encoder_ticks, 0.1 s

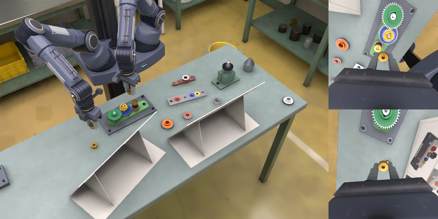R joints 52 34 44 102 -51 59 -102, 434 -362 962, 0 1 -100, 88 47 0, 29. L joints -66 55 -28 91 11 54 150, 370 -127 993, 0 0 -100, -93 -36 0, 29. Torso joints 580. Base. Camera 1388 -551 2091, -56 34 -75, 54 84 -3
2641,2430,2553,3209,1469,2722,888,29,1295,2670,1730,3080,2173,2659,3752,29,580,0,0,2048

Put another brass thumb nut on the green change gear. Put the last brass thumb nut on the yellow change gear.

2702,2446,2555,3187,1453,2717,730,0,1259,2755,1694,2992,2246,2689,3919,0,580,0,0,2048
